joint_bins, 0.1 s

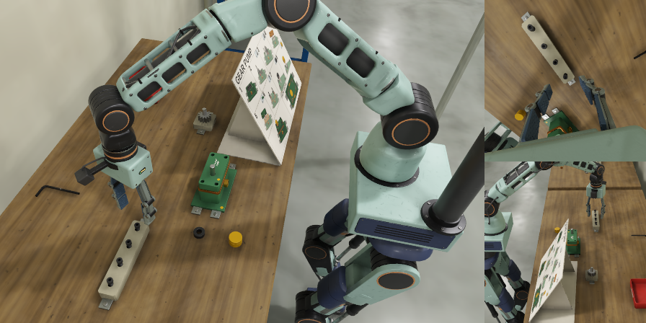R joints -3 47 31 78 -26 60 -32, 577 226 104, 1 1 -100, 94 -33 1, 67. Torso joints 409. Base. Camera 254 703 822, 12 -68 -72, -98 -21 3

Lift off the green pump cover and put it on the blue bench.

137 117 132 142 130 125 119 125 128 128 128 128
